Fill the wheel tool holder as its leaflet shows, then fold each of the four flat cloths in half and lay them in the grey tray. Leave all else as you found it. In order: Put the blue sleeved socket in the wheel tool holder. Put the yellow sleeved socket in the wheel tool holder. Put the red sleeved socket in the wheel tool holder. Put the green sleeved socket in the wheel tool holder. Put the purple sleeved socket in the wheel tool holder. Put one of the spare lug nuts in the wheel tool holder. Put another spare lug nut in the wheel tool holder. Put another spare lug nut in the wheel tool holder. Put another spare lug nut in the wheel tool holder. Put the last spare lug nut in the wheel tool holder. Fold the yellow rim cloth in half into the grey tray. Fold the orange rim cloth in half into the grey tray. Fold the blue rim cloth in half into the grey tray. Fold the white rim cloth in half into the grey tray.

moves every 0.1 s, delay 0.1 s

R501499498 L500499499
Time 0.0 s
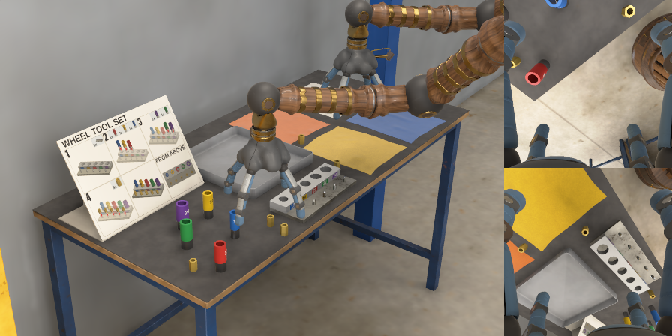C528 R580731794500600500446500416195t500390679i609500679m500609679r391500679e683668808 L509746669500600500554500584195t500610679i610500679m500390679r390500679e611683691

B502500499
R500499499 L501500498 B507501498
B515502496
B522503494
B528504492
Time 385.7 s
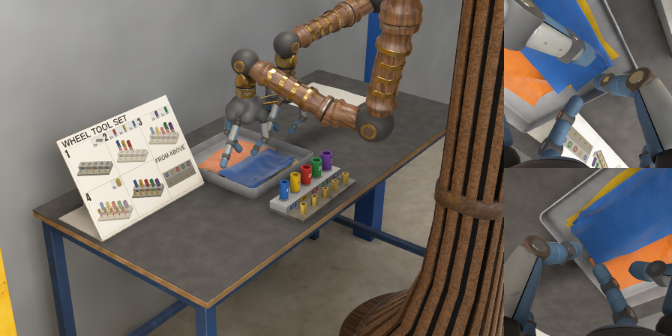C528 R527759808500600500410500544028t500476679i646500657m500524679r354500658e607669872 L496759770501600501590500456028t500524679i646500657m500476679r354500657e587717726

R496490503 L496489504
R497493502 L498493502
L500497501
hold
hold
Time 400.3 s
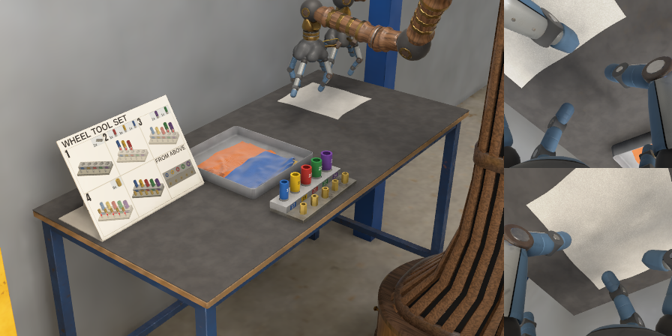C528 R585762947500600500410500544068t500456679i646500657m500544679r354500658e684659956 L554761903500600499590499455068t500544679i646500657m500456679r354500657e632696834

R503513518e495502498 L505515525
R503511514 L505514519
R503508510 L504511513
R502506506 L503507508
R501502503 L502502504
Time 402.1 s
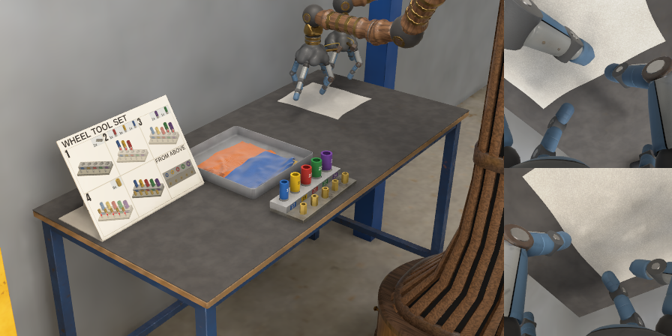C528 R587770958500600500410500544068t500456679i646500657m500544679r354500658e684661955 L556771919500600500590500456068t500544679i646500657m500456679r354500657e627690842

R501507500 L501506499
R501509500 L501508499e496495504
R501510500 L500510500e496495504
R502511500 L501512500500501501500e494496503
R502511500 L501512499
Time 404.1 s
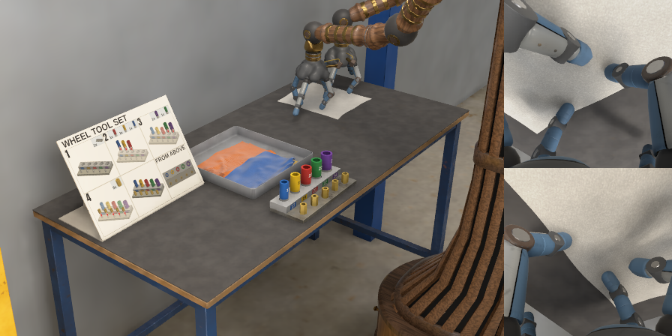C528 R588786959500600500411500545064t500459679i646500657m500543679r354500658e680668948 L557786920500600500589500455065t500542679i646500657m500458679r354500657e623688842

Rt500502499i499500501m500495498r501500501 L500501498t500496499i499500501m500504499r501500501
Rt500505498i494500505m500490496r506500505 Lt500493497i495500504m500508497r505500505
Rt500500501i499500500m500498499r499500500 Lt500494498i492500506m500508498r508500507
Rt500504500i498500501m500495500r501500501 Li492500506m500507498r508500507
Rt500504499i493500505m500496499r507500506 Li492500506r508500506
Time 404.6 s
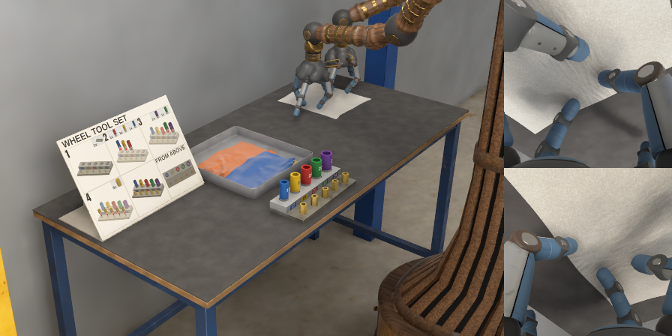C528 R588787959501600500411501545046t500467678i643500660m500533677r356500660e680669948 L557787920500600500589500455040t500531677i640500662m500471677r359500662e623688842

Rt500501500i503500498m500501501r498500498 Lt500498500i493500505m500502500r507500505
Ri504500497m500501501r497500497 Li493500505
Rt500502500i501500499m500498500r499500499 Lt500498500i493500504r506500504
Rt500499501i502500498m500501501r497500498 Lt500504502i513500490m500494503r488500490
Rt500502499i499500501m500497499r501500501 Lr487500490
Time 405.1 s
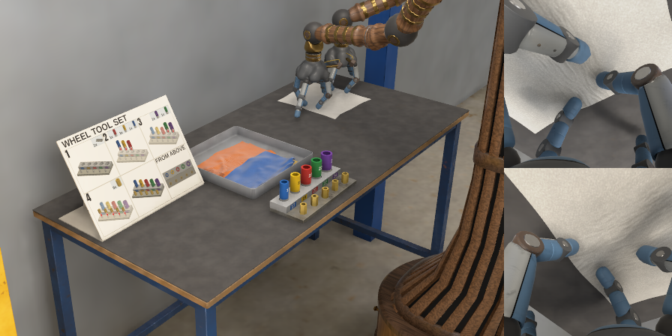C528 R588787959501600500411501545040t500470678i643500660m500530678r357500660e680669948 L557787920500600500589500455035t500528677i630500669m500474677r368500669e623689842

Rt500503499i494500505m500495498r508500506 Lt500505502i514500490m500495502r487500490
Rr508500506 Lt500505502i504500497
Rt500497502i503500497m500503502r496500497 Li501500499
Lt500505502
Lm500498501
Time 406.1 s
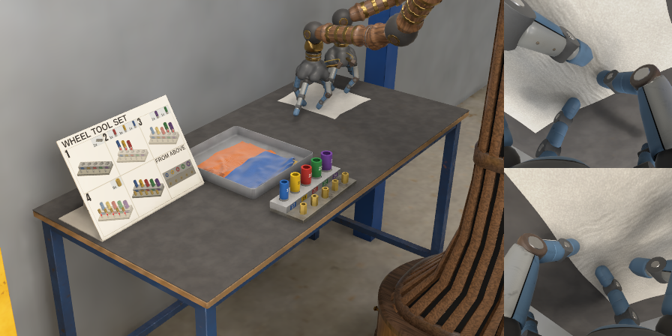C528 R588786959501600500411501545037t500472680i646500657m500528679r354500658e680668948 L557786920500600500589500455037t500529679i645500657m500472679r355500659e623688842

Rt500509496i494500505m500488495r505500504 Lt500492496i496500504m500511495r504500503
Ri491500508m500489495r509500508 Li492500506m500511495r508500506
Ri492500507 Li492500506r507500506
Ri492500506m500497499r508500506 L501499498i492500506m500503499r505500504
Rt500502499i492500506r508500506 Li492500505r503500502
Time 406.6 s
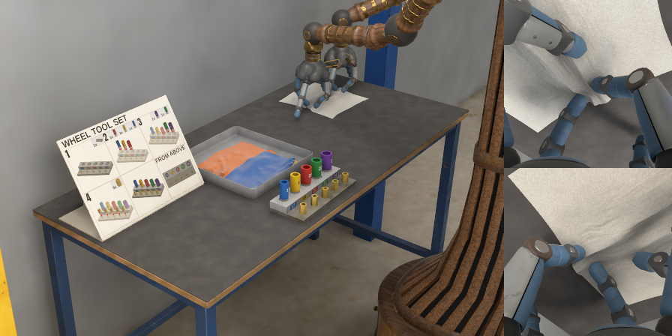C528 R588787959501600500411501545014t500482676i638500665m500515674r363500665e679668949 L557787920500600500589500455015t500519675i637500664m500484674r367500668e623689842

Ri494500504m500499500r508500506 Lt500499500i492500505
Rr507500504 Li492500505m500501500r502500501
Rr502500501 Li493500504r502500501
Ri502500499 Lt500499500i493500504r503500502
Rr496500497 Li493500504m500501500r505500503
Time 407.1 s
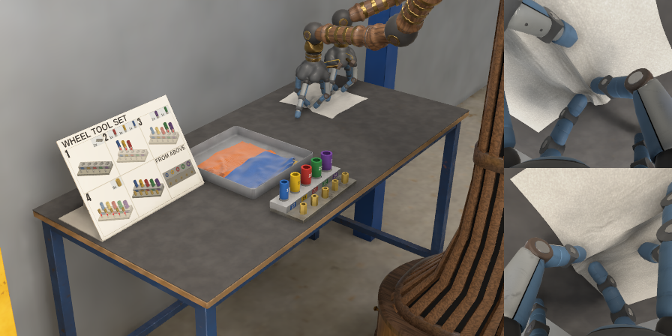C528 R588787959501600500411501545011t500483675i626500673m500514674r376500674e680668949 L557787920500600500589500455014t500519675i626500671m500485674r371500671e623689842

Lt500499500i494500503
Lt500499500i494500503m500501500r502500501
Li495500503r502500501
Lt500499500m500501500r502500501
Lt500499500r502500501
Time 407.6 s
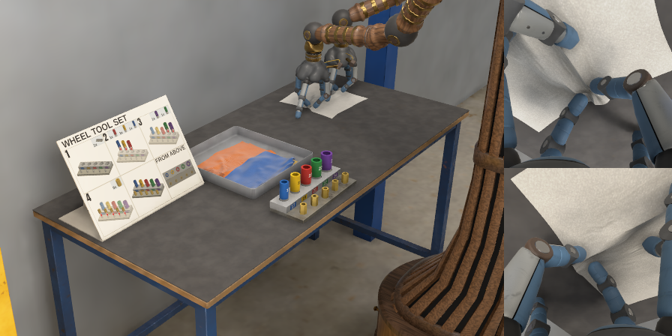C528 R588787959501600500411501545011t500483675i628500672m500514674r377500675e680668949 L557787920500600500589500455012t500517675i617500676m500486674r376500674e623689842

L500499498m500501500r502500501
Lt500499500m500502500r502500501
Lt500499500r502500501
L500499498r502500501
Lt500498500m500502499
hold
L501498498r501500500
R500496498 L501496498t500499500
R500494498 L500495498r502500500
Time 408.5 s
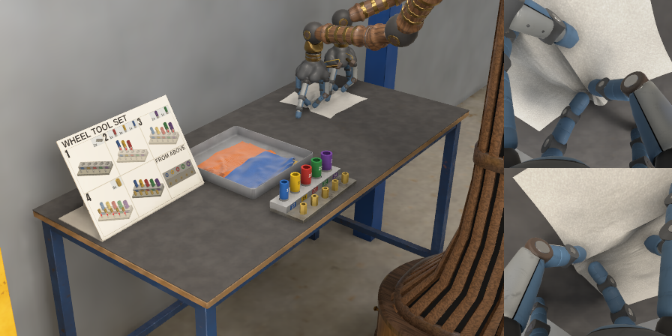C528 R588787959501600500411501545011t500483675i628500672m500514674r377500675e680668949 L557787920500600500589501455005t500514675i616500677m500489674r380500676e623689842

R501494499m500499500 L501495498m500500501r503500501
R501495499 L501495498t500506503i530500481m500491505r473500482
Rt500497504i518500486m500506505r477500482
Rt500497502m500505503r477500483
Rt500497503m500506504
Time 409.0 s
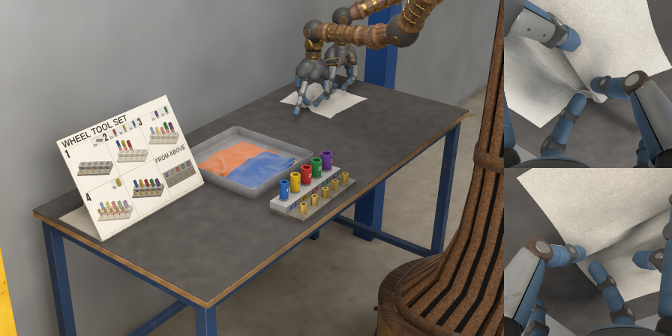C528 R588785959501600500411501545015t500481678i636500666m500516676r369500670e680667949 L557785920500600500589500455017t500519678i642500661m500482678r358500661e624689842

Rt500499501m500502502r493500494
Rt500494501i502500498m500508502r495500496 Lt500506500i501500499m500494500
Rt500489500m500512500r496500496 Lt500511500m500489500
Rt500487500m500514500r495500496 Lt500514500m500486500
Rt500491500i502500498r495500496
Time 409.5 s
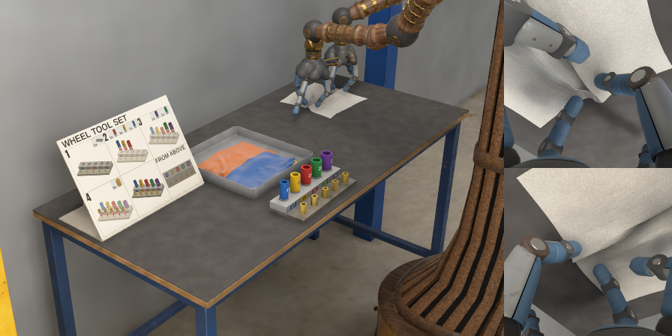C528 R588785959501600500411501545031t500474679i644500659m500525679r358500661e680667949 L557785920500600500589500455029t500525678i646500658m500476678r354500658e624689842

Ri503500497
Rr499500499
Rr499500499
hold
Ri504500496
L500499499
R501499498
L499499499
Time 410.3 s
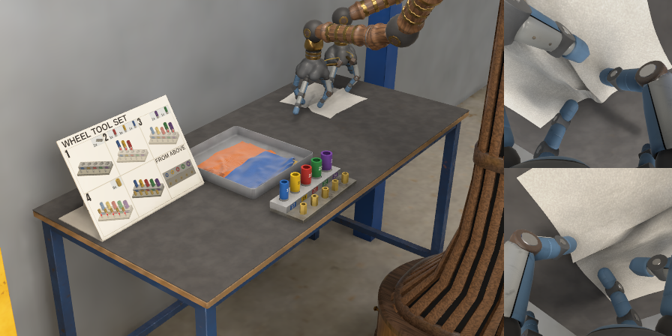C528 R588785959501600500411501545050t500466679i643500660m500535679r355500659e680667949 L557785920500600500589500455050t500535678i646500658m500466679r354500658e624689842

hold
hold
hold
R502499498 L501500499
R502500497 L501501499
R503502497 L501502499
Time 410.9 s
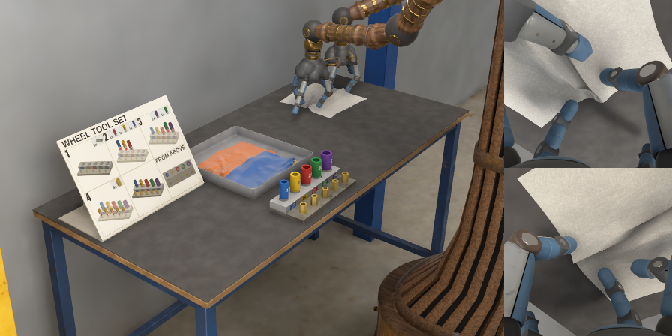C528 R588785959501600500411501545050t500466679i643500660m500535679r355500659e681667950 L557785920500600500589501455050t500535678i646500658m500466679r354500658e623689842

R503502497 L501503499
R502502497 L501502498
R500502498 L501501498
hold
L500500498
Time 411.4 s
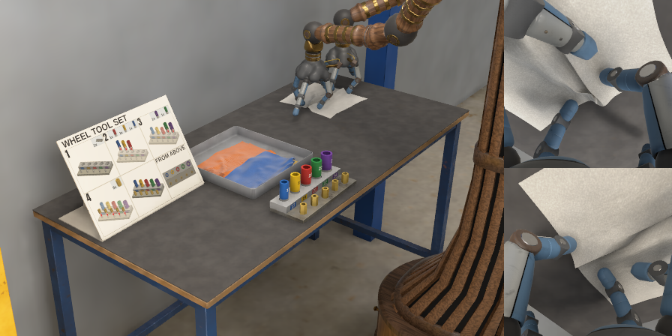C528 R589786958501600500411501545049t500465679i643500660m500534679r355500659e681668949 L557787920499600500589501455050t500535678i646500658m500466678r354500658e622688842

Lm500500501
Rm501501500 Lt500500501
Rt500503500i503500498m501498500 Lt500498501m500502501
Rt500509500m500492500 L502500497t500492500m500507500
Rt500513500m500489500 L503501497t500487500m500513500
Rt500500499m500488500 L504501497t500487499m500502499
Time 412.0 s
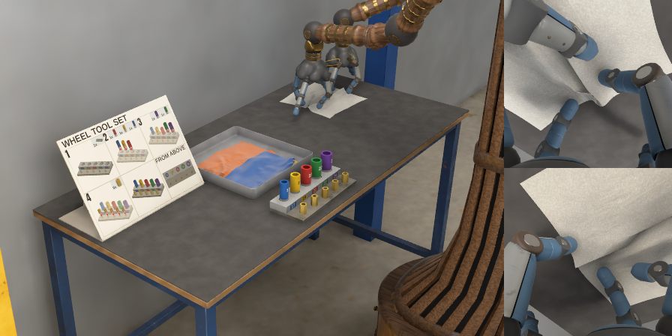C528 R589786958501600500411501545043t500468680i645500658m500531679r355500659e681668949 L557786920499600501589501455043t500530679i646500658m500467680r354500658e623688842

Rt500505498m500496499r499500499 L504501496t500497499i499500501m500508497
R500501499t500508497i496500504m500493496r501500501 L504502496t500495497i495500505m500514495r504500503
Rt500512496i492500506m500491495r506500505 L504500496t500498500i500500499m500503500r500500499
Rt500508497i492500506r509500507 L505499496t500499500i501500499m500500499r499500499
Ri492500506r509500507 L504499497t500496499i501500499m500502498r502500502
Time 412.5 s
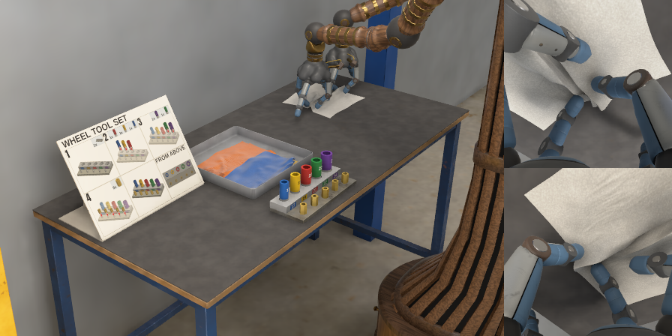C528 R589787958501600500411501545017t500481676i640500662m500518675r359500662e681668949 L559787919499600500589501455023t500520678i642500661m500477678r356500659e624690841

Ri492500506r508500506 Lt500494497i496500503m500508496r507500506
Rt500497504i509500493m500504505r490500492 L501499498i492500506
Rt500496502i510500492m500505503r489500491 Lt500503502i506500495m500496503r496500496
Rt500497503i510500492m500505504r489500491 Lm500497504r493500494
Rt500499500m501500500r496500496
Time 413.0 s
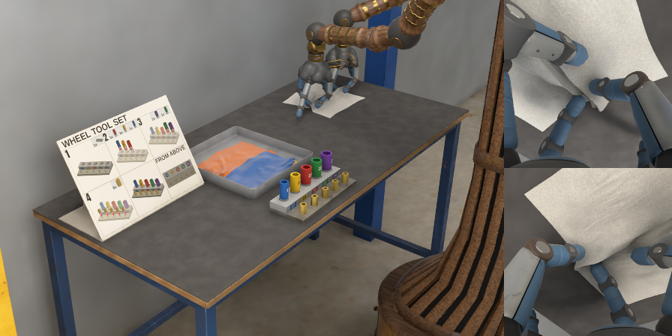C528 R589787958501600500411501545019t500480677i643500660m500519677r357500660e681668949 L559787919500600500589501455018t500517677i637500665m500480677r358500661e625690841

Rt500503499i498500502m500495498r501500501 Lt500502501m500498501
Rt500506497i492500506m500491495r507500506 Lt500497499i501500499m500503498r501500501
Rm500492496r508500506 L500499498t500493497i496500503m500507496r507500506
R500498499t500503499i492500506m500496498r508500506 Li492500507m500508496
Ri492500506r508500506 Li491500507r508500506
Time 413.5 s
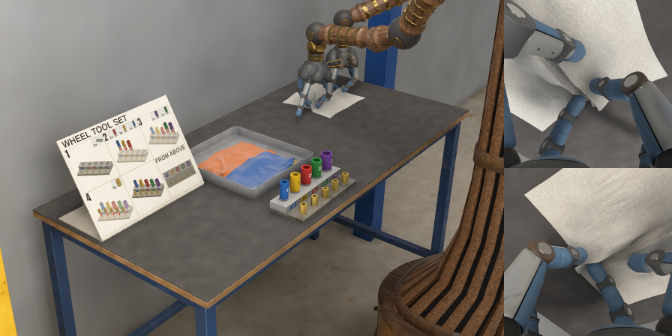C528 R589787958501600500411501545006t500486675i638500664m500511674r362500664e681668949 L559787919500600500589500455012t500514676i640500663m500483676r358500661e625690841

Ri492500505m500499500r508500505 Li493500505r508500506
Ri492500505r508500505 Li495500504r508500506
Ri492500505m500500501r508500505 Lt500499500i494500504r508500505
Ri492500505m500501501r508500505 Li495500503r508500505
R501499498t500503499i491500505m500496498r508500504 L501499498t500496498i497500502m500505497r508500505
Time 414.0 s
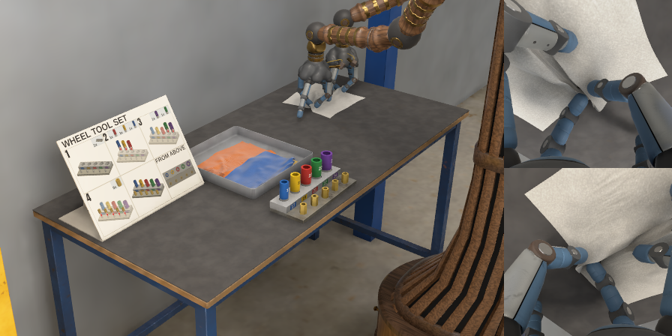C528 R589787958501600500411501545005t500486676i626500672m500511674r373500672e681668949 L559787919500600500589501455006t500512675i630500670m500486674r370500670e625690841

R502500497t500505498m500493496 L503500497t500496498i497500502m500507497r508500505
R503500497t500505498i495500502m500493496r504500502 L504500497t500496498i496500502r508500504
R503499497i496500501r504500502 L504500497i498500501
R502499497t500504498i497500501m500494497 L504500497t500497499i498501501m500505498r504500502
R502499497r503500501 L504500497t500496498i496501502r504500501
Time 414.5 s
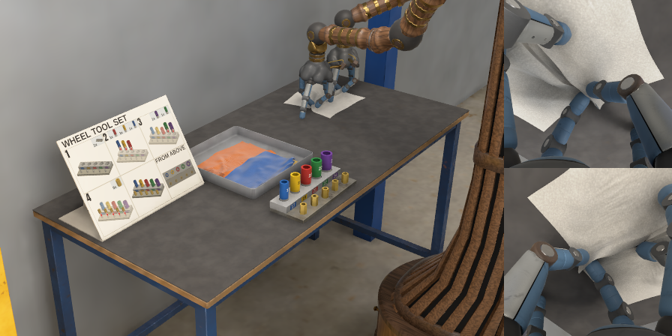C528 R590787958501600500411501545000t500489675i616500676m500509673r382500676e682668949 L561787918500600501589501455001t500510675i626499673m500490673r381500676e626691840

L502499497i496500502r503500501
hold
Lt500495498i497500501m500506497
Li497500501
Li496500501
Lt500495497i496500502
hold
Li498500501
hold
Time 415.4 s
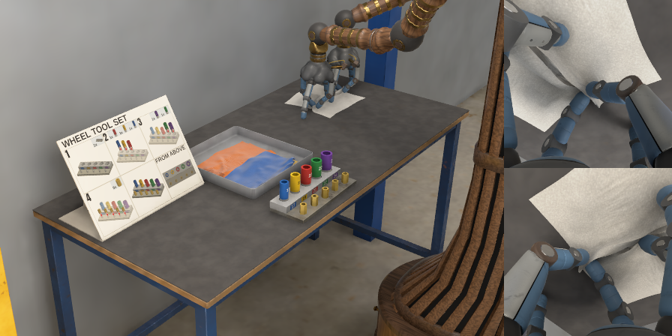C528 R590787957501600500411501545000t500489675i616500677m500508674r384500677e683669949 L561787918500600500589501455000t500510676i617500677m500490674r384500677e627692839

hold
Rt500507496i501500500m500490494r499500500 Lt500492495i501500499m500510494r499500500
Rt500514491i503500499m500481486r497500499 Lt500485490i502500499m500520486r497500499
R501496498t500517489i501500500m500477483r499500499 L501497499t500482488m500524483r499500500
R501494498r501500500 L501494499i500500501
R501490499i498500501m500476482 L500490498i499500501r502500501
R500487499 L500488498i498500501m500525482
R500484499 L501485498
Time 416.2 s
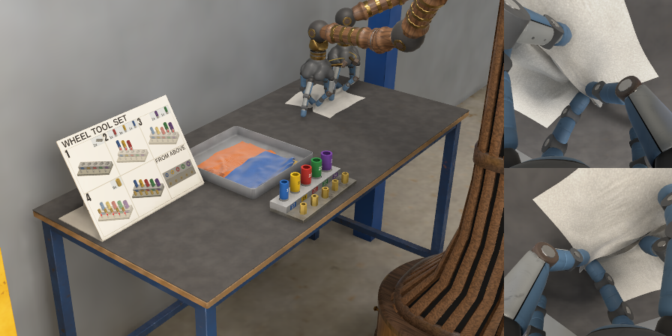C528 R590784957501600500411501545000t500490675i617500677m500508674r384500676e684668950 L561784918500600500589501455000t500509676i617500677m500490674r383500677e628692839

R500482498 L500482498
R501481499 L500482498
R501482498r501500501e500491506 L500482498
R501482498e499490506 L500482499
R500481499 L500482499
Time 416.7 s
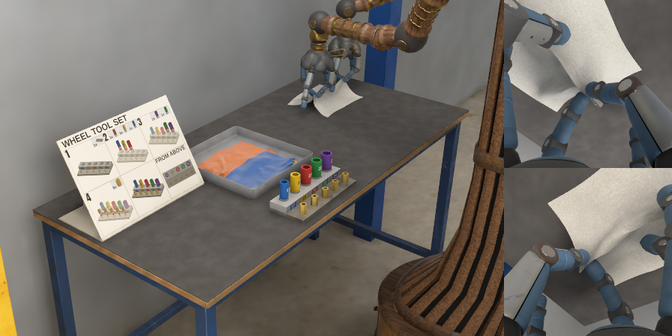C528 R591775957500600500411500545000t500490675i616500677m500508674r384500677e686664954 L561775918499600501589501455000t500509676i616500677m500490674r384500677e630693839

R500481499 L500482499
R500482499 L500481498
R501482498 L500481498
R501481498 L500482499
R500481498 L500482499
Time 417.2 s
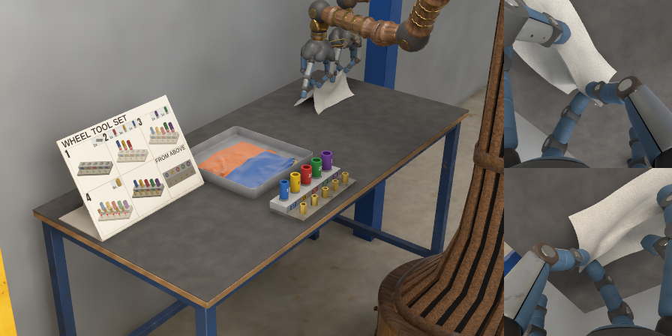C528 R591765957500600500411500545000t500490675i616500677m500508674r385500677e689660957 L561765918499600500589501455000t500509676i616500677m500490674r384500677e632692839

R500481499e498490505 L500482498
R500481498e498489505 L500482498
R500482498 L500481499
R500482498 L500481499
R501482499 L500483498e500493508
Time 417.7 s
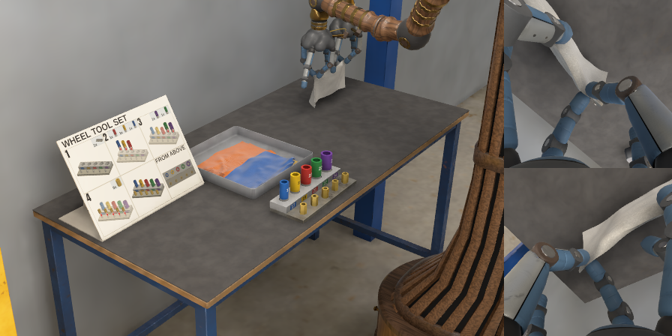C528 R591755957501600500411501545000t500490675i616500677m500508674r385500677e690655960 L561755918499600501589501455000t500509676i616500677m500490674r384500677e633691841

R501484499 L500485498
R501487499 L501487499
R500490498 L500490498
R500492498 L499492498
hold
